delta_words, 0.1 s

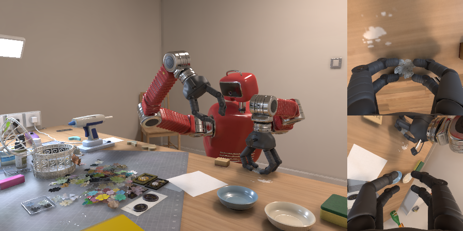R 133 126 794, 51 74 -43, 79 -61 -11, 26, tips 18 -21 146, 18 20 146, -18 21 146, -18 -21 146. L 299 336 842, -2 100 -2, -67 0 75, 26, tips 18 22 130, 18 -19 130, -18 -20 130, -18 22 130. Camera 331, 0 16 99, 100 0 0

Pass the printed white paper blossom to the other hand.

R right 0 open 1t500500499i500500500m500500500r500500500 L up 6 near 1 tipnear 1 tipleft 1 close 15t500499500i500504499m500501500r500497500
